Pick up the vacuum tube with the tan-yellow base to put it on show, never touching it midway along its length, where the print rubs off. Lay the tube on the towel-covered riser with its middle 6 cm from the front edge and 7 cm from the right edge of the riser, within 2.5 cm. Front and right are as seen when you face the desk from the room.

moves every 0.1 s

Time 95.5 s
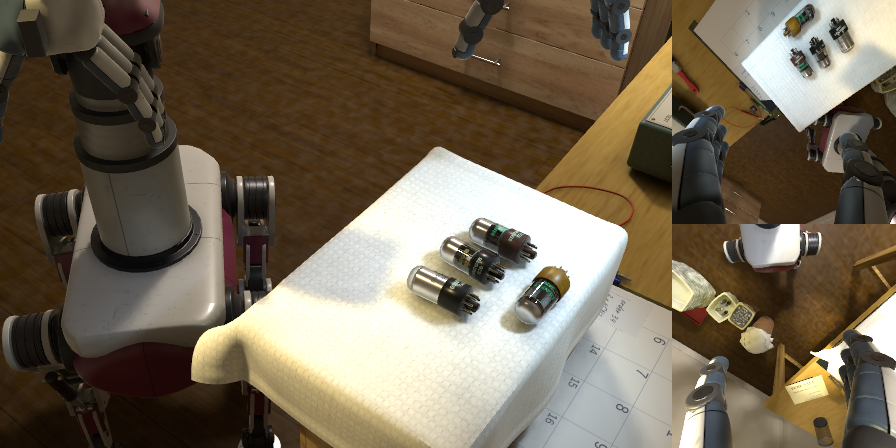C542 R443599395500600500599500515126t500425645i523574647m500574647r477574647e376509422 L554589418500600500401500485126t500576645i523426647m500426647r477426647e484504444

hold
Li500498499r500498499
L500500500i500490495r500490495
Li500486493r500486493
Li500480489r500480489
Li500485491r500485491
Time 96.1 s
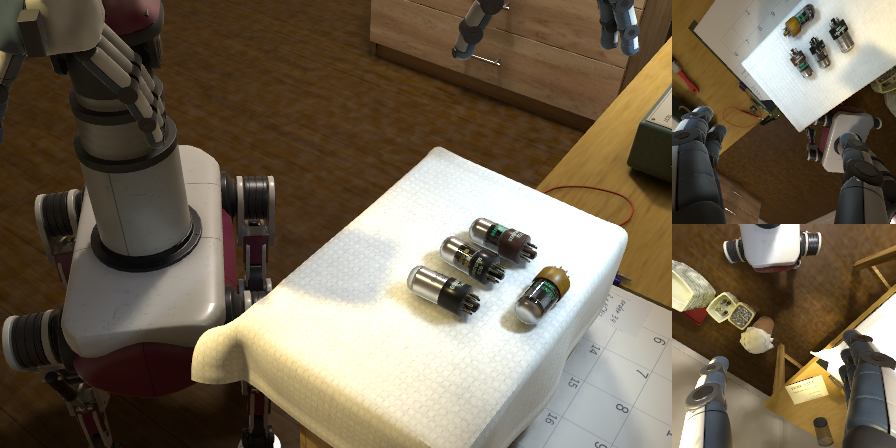C542 R443599395500600500599500515126t500425645i523574647m500574647r477574647e376509422 L554589418500600500401500485126t500576645i523413640m500426647r477413640e484504444

Li500487491r500487491
Li500490492r500490492
hold
Lt500499500m500501500
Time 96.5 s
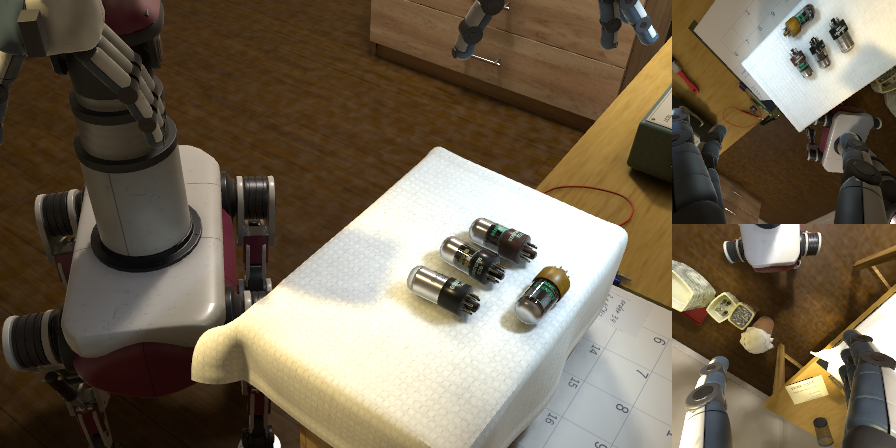C542 R443599395500600500599500515126t500425645i523574647m500574647r477574647e376509422 L554589418500600500401500485126t500576645i523398630m500426647r477398630e484504444

L500503495500498500500t500491500i500499499m500509500r500499499
L500509487500494500500t500488500m500512500
L501515478500489500500t500489500m500511500
L501520470500486500500t500491499m500511499
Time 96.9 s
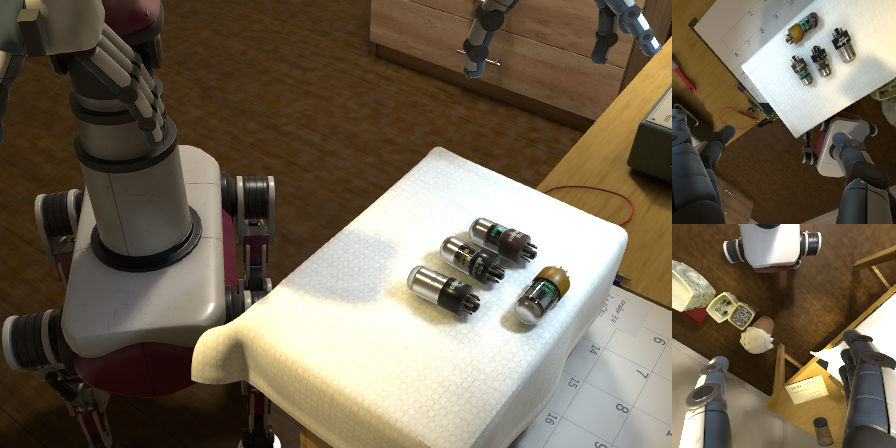C542 R443599395500600500599500515126t500425645i523574647m500574647r477574647e376509422 L554592413500600500403500477110t500565645i523398629m500437647r477398629e484507440

L501521465500485500500t500492500m500511500
L501521464500484500500t500493500m500504500
L501521464499483500500t500494500m500505500
L501522464499483500500t500498500m500502500
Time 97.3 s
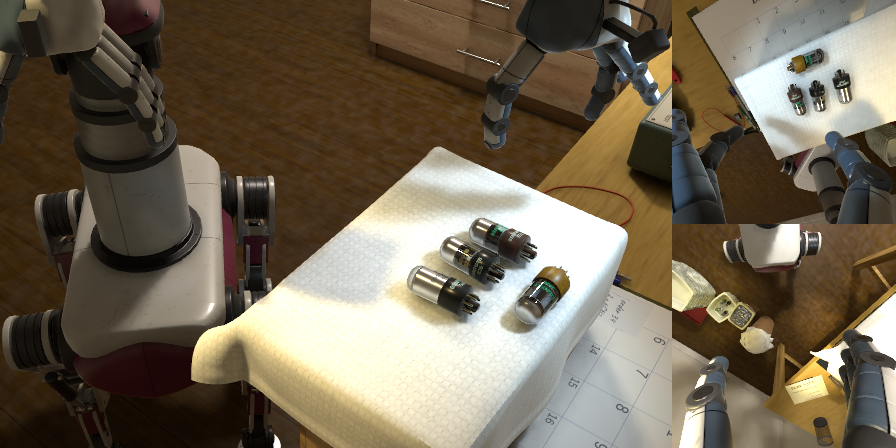C542 R443599395500600500599500515126t500425645i523574647m500574647r477574647e376509422 L555601398500600501411500455094t500557646i523398629m500446647r477398629e487517430

L501523465499484500500t500497501i500503502m500516500r500503502
L501524465499484499500t500500499i500499500m500501500r500499500e505530480
L501525468499484499500t500497499m500499500
L500526471499485500500t500497499
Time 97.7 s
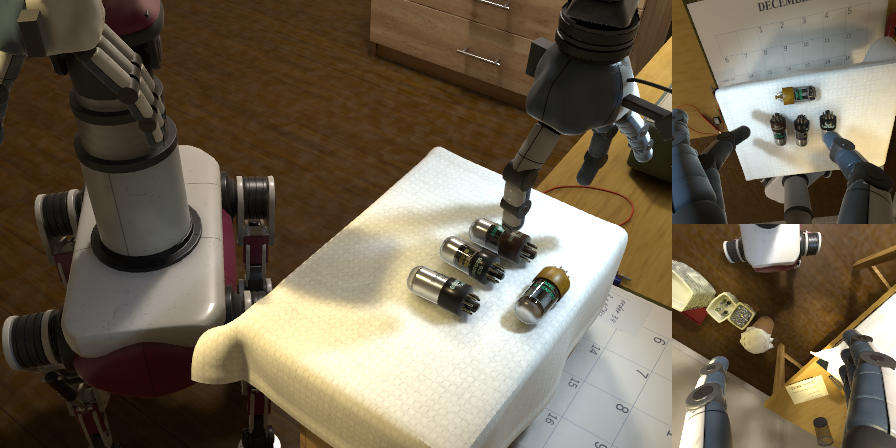C542 R443599395500600500599500515126t500425645i523574647m500574647r477574647e376509422 L555611383500600501424500435086t500556645i523398630m500451647r477398630e490530422

L500524478499487500500
L501521485499490500500
L500514492499494499500
L500506497
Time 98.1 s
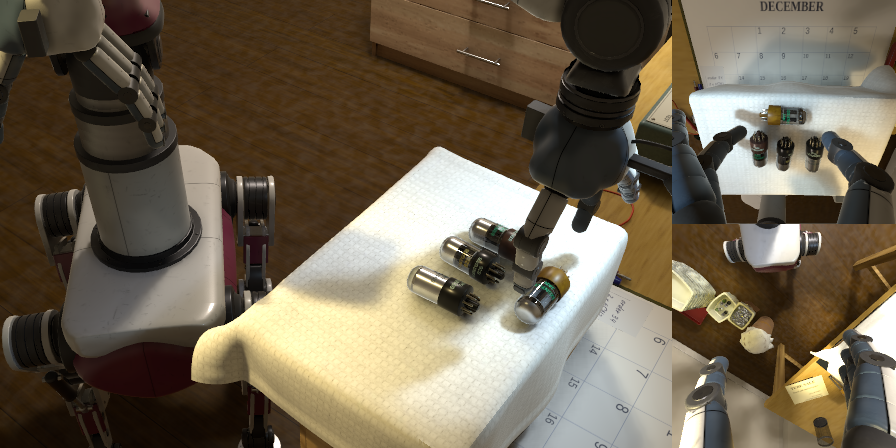C542 R443599394500600500599500515126t500425645i523574647m500574647r477574647e376509422 L555620376500600500435500424087t500553645i523397629m500449647r477397629e492537418

L500501500500499500500
hold
hold
L500510501
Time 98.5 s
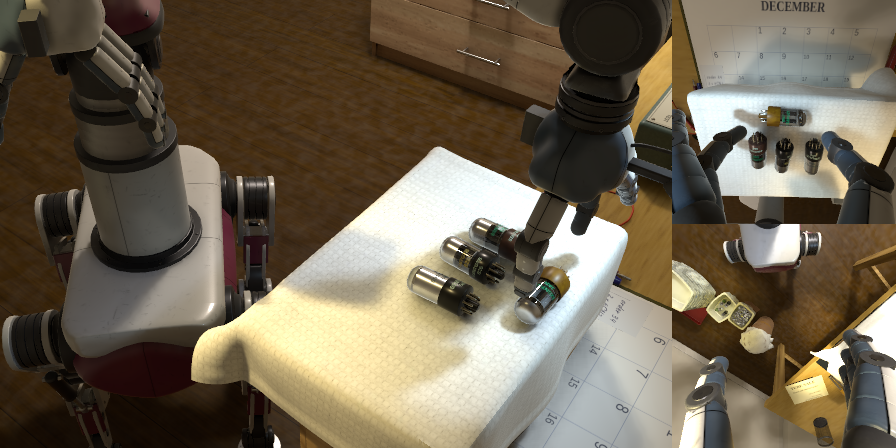C542 R443599395500600500599500515126t500425645i523574647m500574647r477574647e376509422 L555620376500600500436500423087t500553645i523397629m500449647r477397629e492538418

L501520501
L501525501
L501523500
L500519500
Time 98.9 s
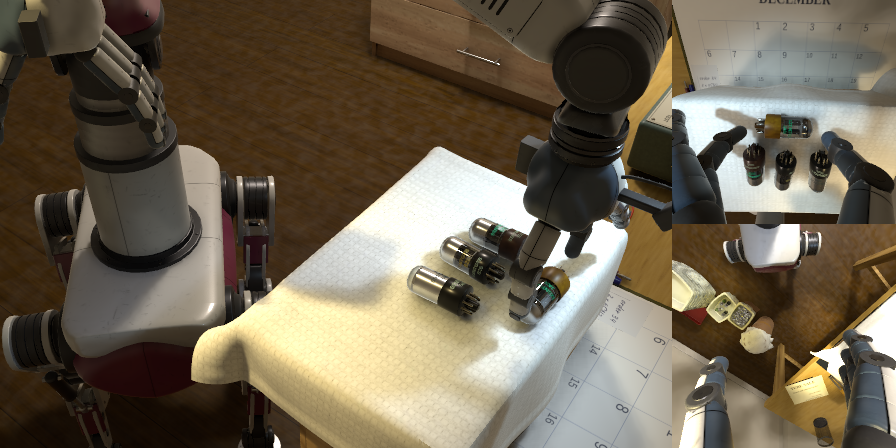C542 R443599395500600500599500515126t500425645i523574647m500574647r477574647e376509422 L556629376500600500436500424087t500553645i523397629m500449647r477397629e494542417

L500513500
L500507501
hold
hold
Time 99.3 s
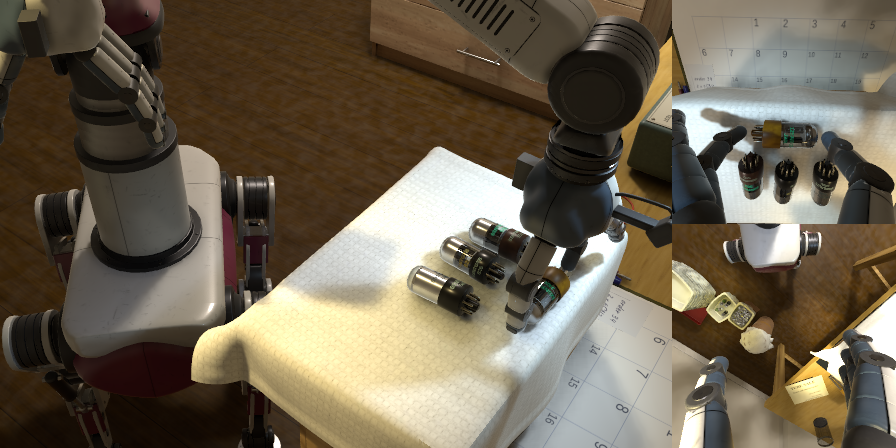C542 R443599395500600500599500515126t500425645i523574647m500574647r477574647e376509422 L556633377500600500436500423087t500553645i523397629m500449647r477397629e494543416

hold
hold
L500501499t500494500m500505500
hold
L500501499
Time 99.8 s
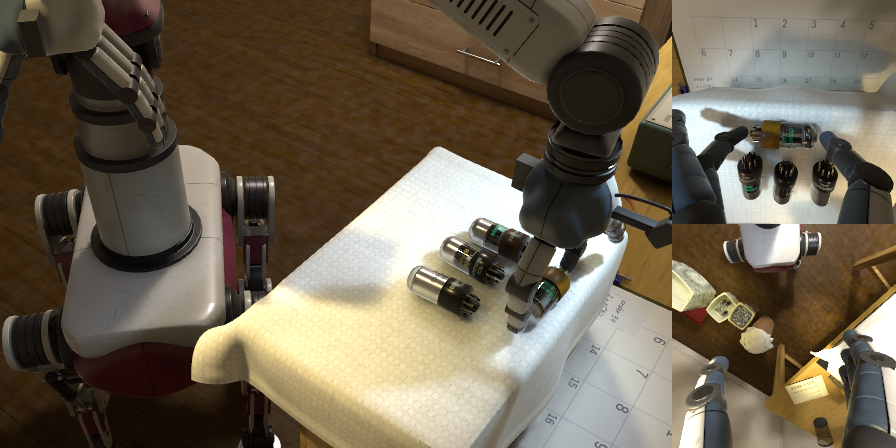C542 R443599395500600500599500515126t500425645i523574647m500574647r477574647e376509422 L555633376500600500436500424080t500550645i523397629m500452647r477397629e494544416

Lm500505500
Lm500505500
Lt500498500m500505500
Lt500501500m500499500
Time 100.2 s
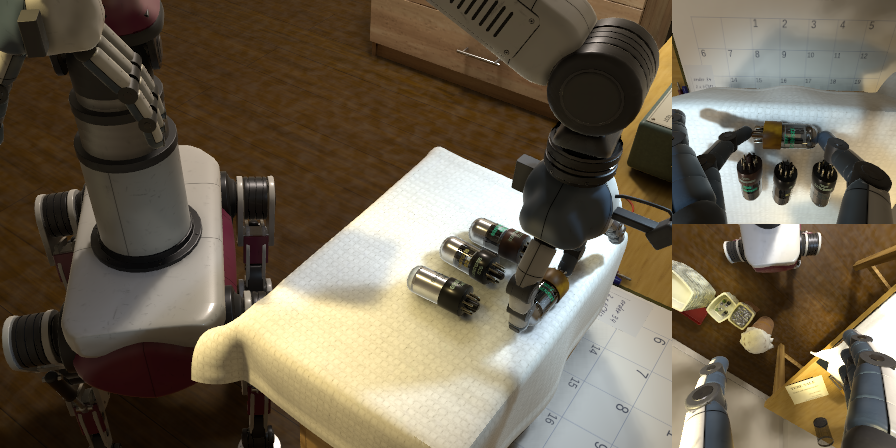C542 R443599395500600500599500515126t500425645i523574647m500574647r477574647e376509422 L556633376500600500436500424075t500549645i523397629m500455647r477397629e494544416

Lt500497500i500501501m500506500r500501501
Lt500493500i500504504m500512499r500504504
Lt500489500i500506505m500518498r500506505
Li500506505r500506505
Lt500487499i500506505m500518497r500506505
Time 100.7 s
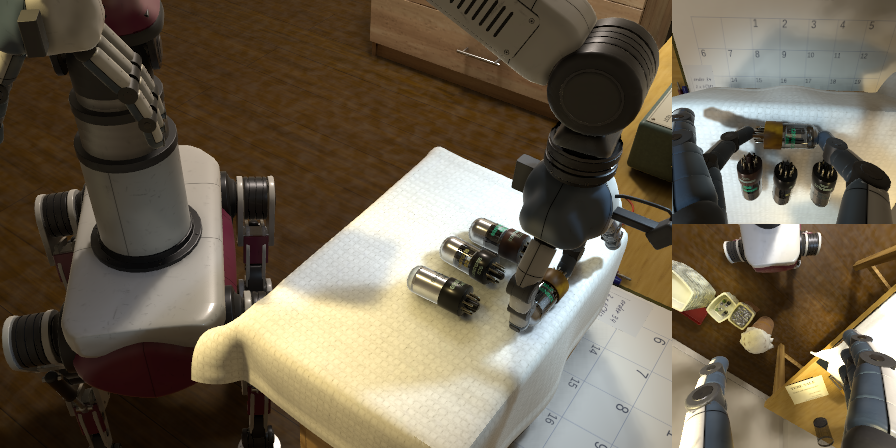C542 R443599395500600500599500515126t500425645i523574647m500574647r477574647e376509422 L556633376500600500436500424072t500548645i523403634m500458647r477403634e494544416

Li500506505m500518498r500506505
Li500507505r500507505
Li500507505r500507505
hold
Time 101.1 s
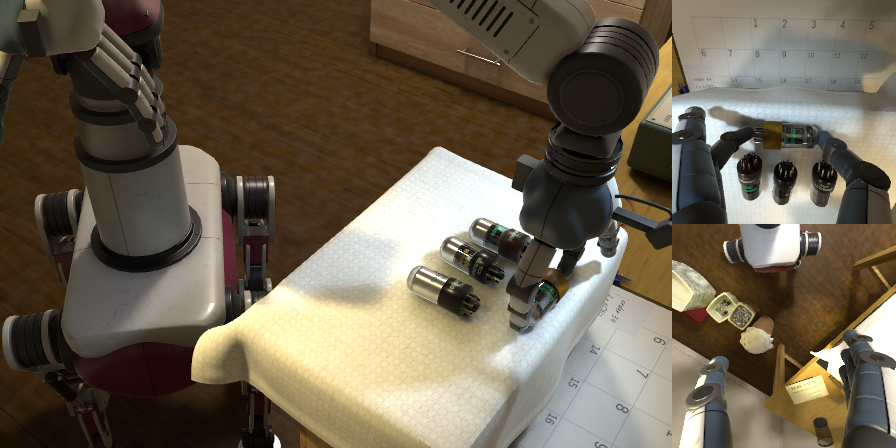C542 R443599395500600500599500515126t500425645i523574647m500574647r477574647e376509422 L556633376500600500436500424071t500547645i523410639m500458647r477410639e494544416

L500500501i500504503r500504503e512487507
Re501500500 Le520479512
Re501500500 L500500500i500501500r500501500e524479514
Le525484514
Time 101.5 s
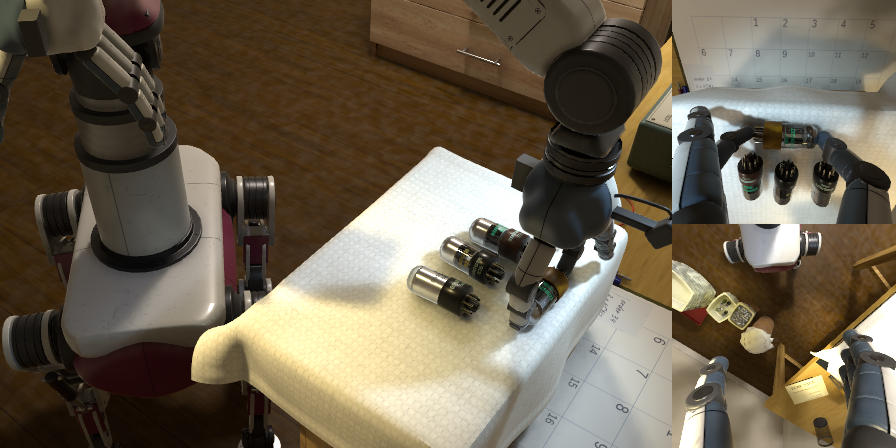C542 R443599395500600500599500515126t500425645i523574647m500574647r477574647e376509422 L556633377500600500436500424071t500547645i523414642m500458647r477414642e501537420

Le526485516
Le524488515
Le525490516
L500496499e521492514
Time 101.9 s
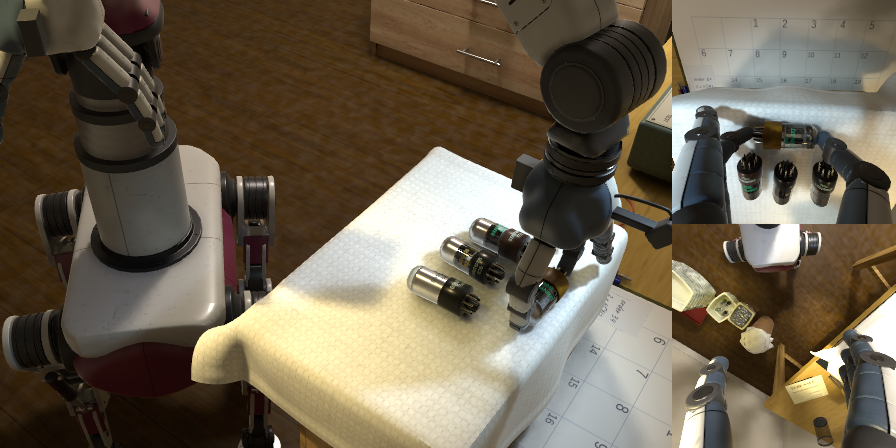C542 R443599395500600500599500515126t500425645i523574647m500574647r477574647e376509423 L555633376500600500436500424071t500547645i523417644m500458647r477417644e511532427

L500492500e512493510
L498484499e501489508
L494476500e497485508
L485473500500499500500e488481507
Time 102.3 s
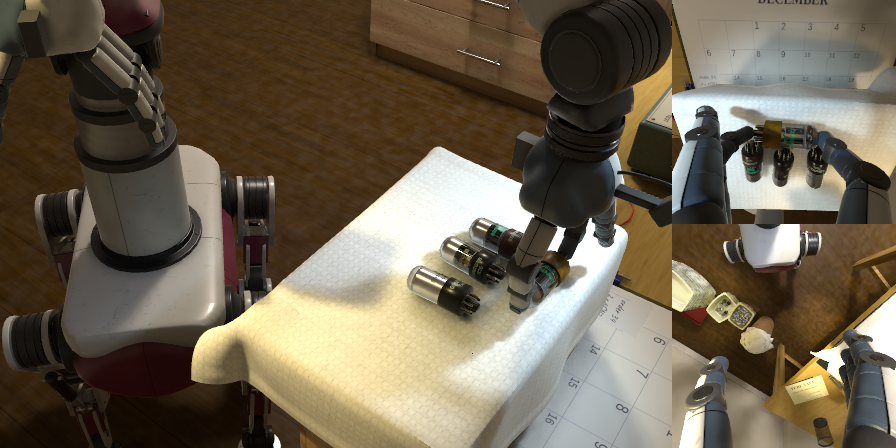C542 R443599395500600500599500515126t500425645i523574647m500574647r477574647e376509422 L554625376500600500436500423071t500547645i523417644m500458647r477417644e514527431

L472475499500497500500
L461482499500495500500
L453489499500494500500
L450496499501494500500
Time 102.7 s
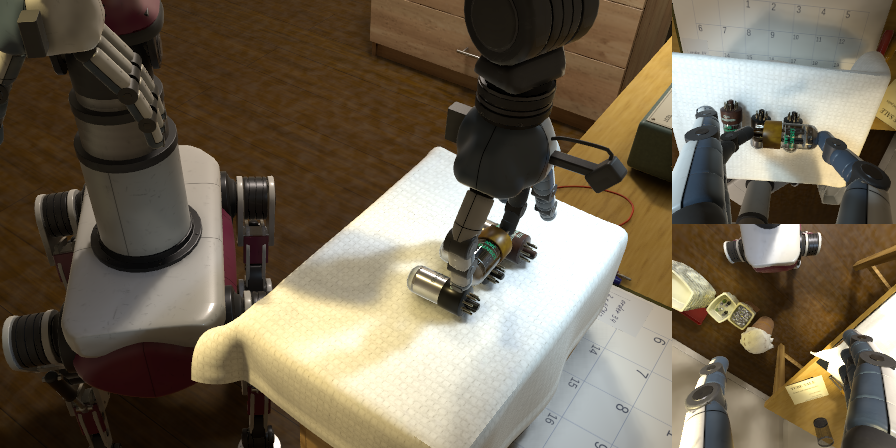C542 R443599395500600500599500515126t500425645i523574647m500574647r477574647e376509422 L537619376501600499441500419071t500547645i523417644m500458647r477417644e502518433

L450500498501494501500
L450503498500494501500
L450506498500494500500
L455510499500494500500
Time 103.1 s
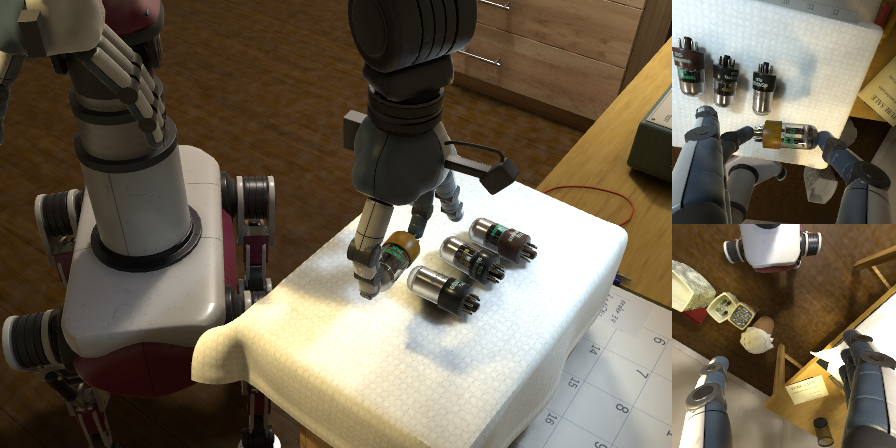C542 R443599395500600500599500515126t500425645i523574647m500574647r477574647e376509422 L515621375501600500449500414071t500547645i523417644m500458647r477417644e487515432

L462514499500495501500
L474518499500497501500
L487519499
L495514500500499500500
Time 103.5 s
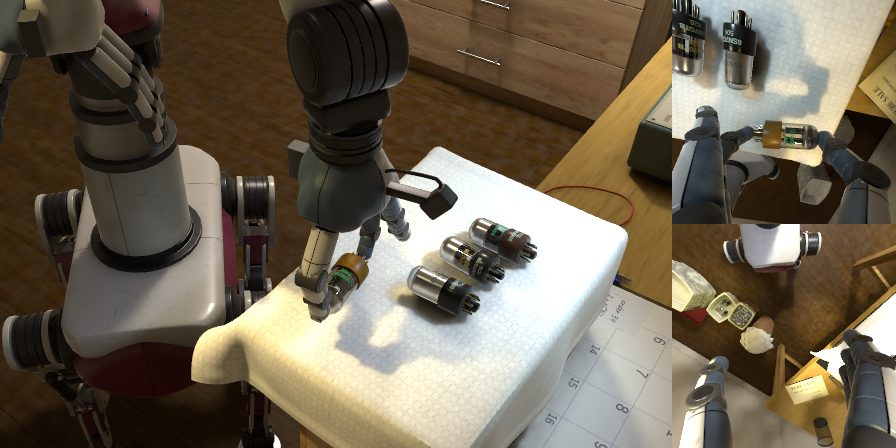C542 R443599395500600500599500515126t500425645i523574647m500574647r477574647e376509422 L506628375500600500453500412071t500547645i523417644m500458647r477417644e479518430

L499506500
hold
L500500500
hold
L500501500
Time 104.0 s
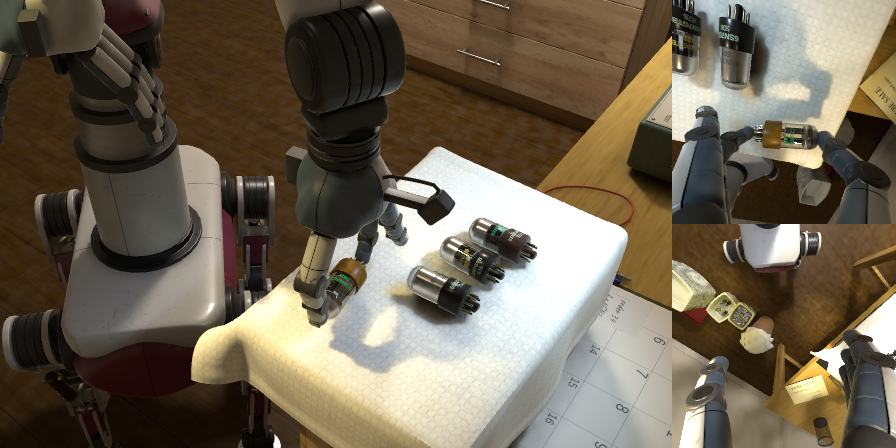C542 R443599394500600500599500515126t500425645i523574647m500574647r477574647e376509422 L506629374500600500453500412071t500547645i523417644m500458647r477417644e479518429

L501506500
L502511500
L502511500
L501508500
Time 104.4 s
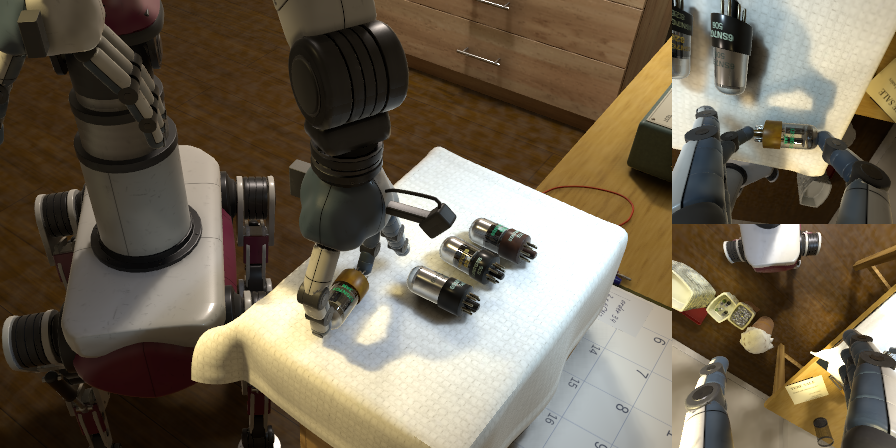C542 R443599394500600500599500515126t500425645i523574647m500574647r477574647e376509422 L507633374500600500453500412071t500547645i523417644m500458647r477417644e480520427

hold
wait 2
Lt500491500i500495497m500514499r500495497
Lt500497500i500498499m500505500r500498499
L500499500t500501500i500500501m500499500r500500501
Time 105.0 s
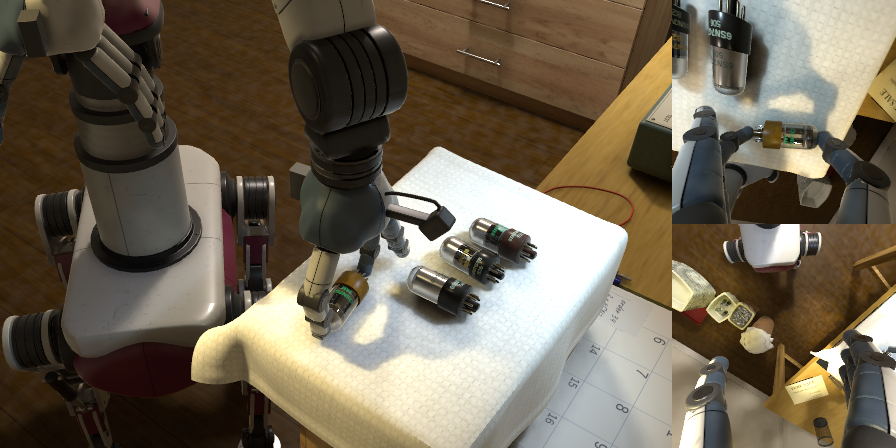C542 R443599395500600500599500515126t500425645i523574647m500574647r477574647e376509422 L507633375500600500453500412072t500547645i523416643m500457647r477416643e480521427

Lt500502500m500498500
L500496500t500503500i500501500m500497500r500501500
L500491500t500504500i500502501m500496500
L500483500t500512500i500491495m500487500r500491495
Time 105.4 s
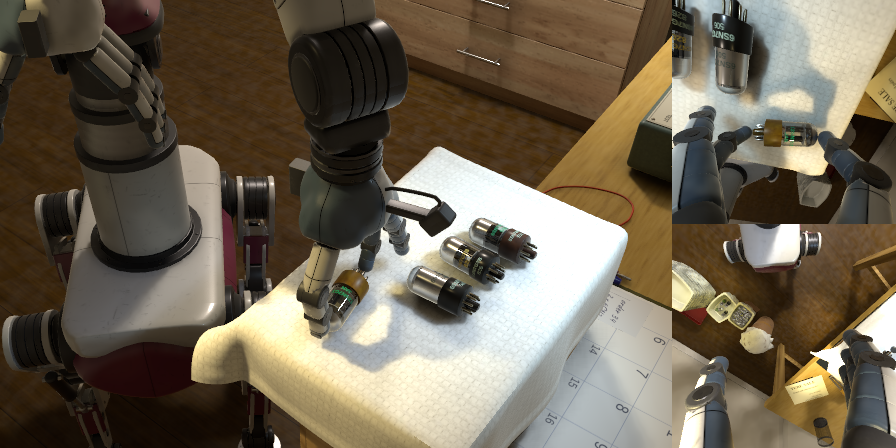C542 R443599394500600500599500515126t500425645i523574647m500574647r477574647e376509422 L507631375500600500453500412078t500550645i523418644m500454647r477418644e480520428

L500477500t500518500i500487491m500480500r500487491
L499470501t500522501i500489492m500475500r500485489
L498464502t500515501i500489491r500491493e498482516
L496462506i500490492m500490499e496480519
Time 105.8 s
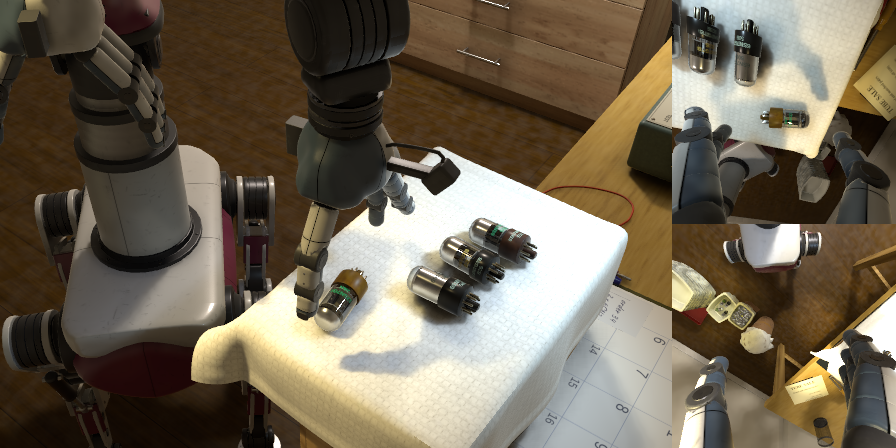C542 R443599394500600500599500515126t500425645i523574647m500574647r477574647e376509422 L506619375501600499453500412124t500570646i523409639m500429647r477407637e478513433

L494464509t500505499i500490492r500495496
L491471512i500494495r500496497
L490480513i500496496r500496497
L493490509i500496497
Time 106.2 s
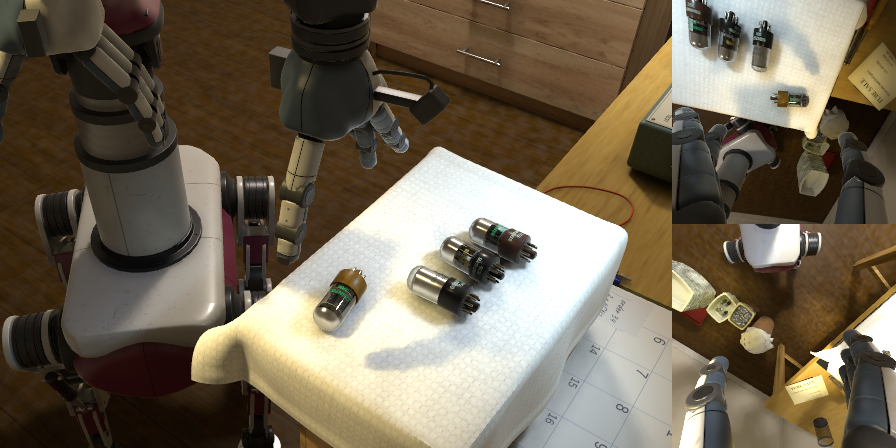C542 R443599395500600500599500515126t500425645i523574647m500574647r477574647e376509422 L503606380501600499453500412126t500575645i523404634m500426647r477402634e474506441

Li500497498r500496496
hold
Li500496496r500496496
Li500496496r500498498
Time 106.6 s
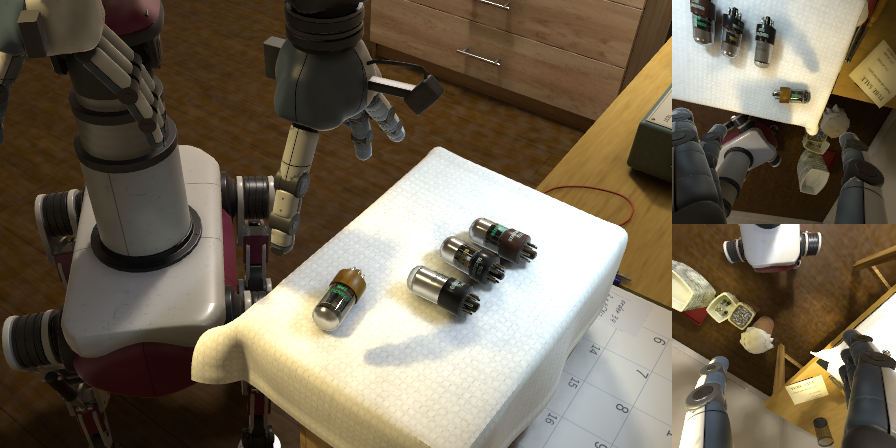C542 R443599394500600500599500515126t500425645i523574647m500574647r477574647e376509422 L502606380500600500453500412126t500575645i523401632m500426647r477402633e474505442

hold
hold
Lr500495495
hold
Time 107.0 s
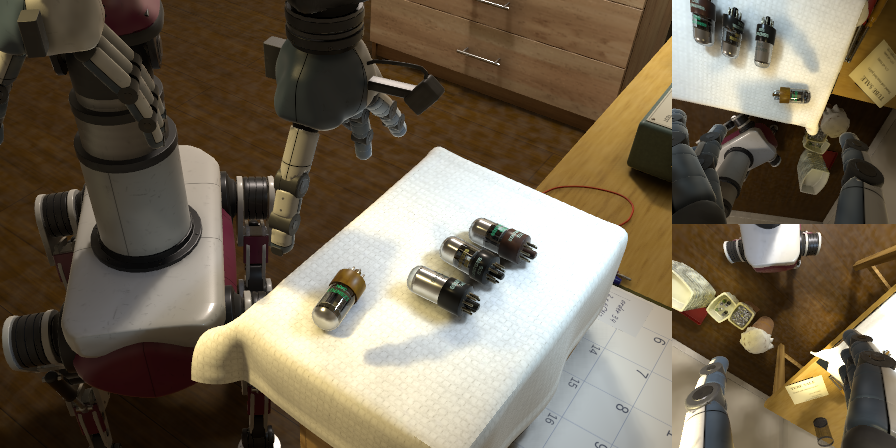C542 R443599395500600500599500515126t500425645i523574647m500574647r477574647e376509422 L502606380500600500453500412126t500576645i523398629m500426647r477403634e474505442

hold
hold
hold
hold
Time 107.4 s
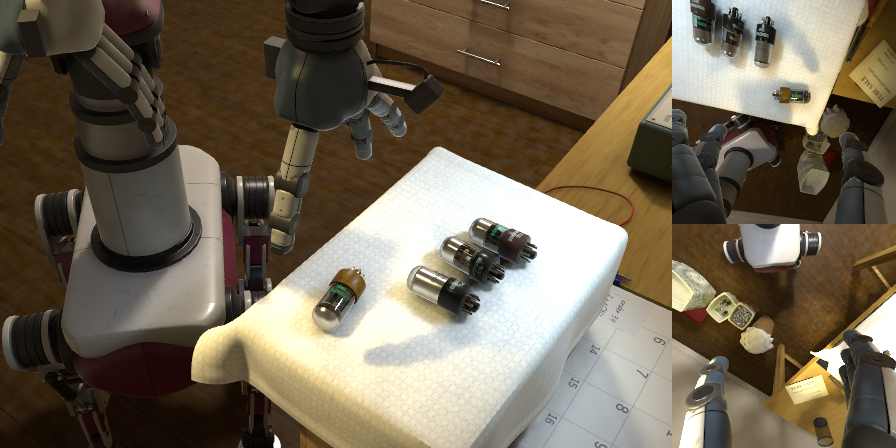C542 R443599395500600500599500515126t500425645i523574647m500574647r477574647e376509422 L502606380500600500453500412126t500576645i523398629m500426647r477402633e474505442

hold
hold
hold
hold
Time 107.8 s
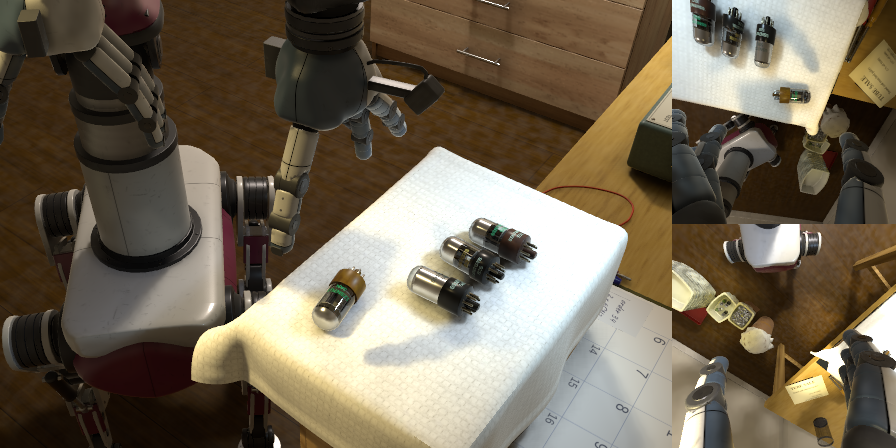C542 R443599395500600500599500515126t500425645i523574647m500574647r477574647e376509422 L502606380500600500453500412126t500576645i523398629m500426647r477402633e474505442

done
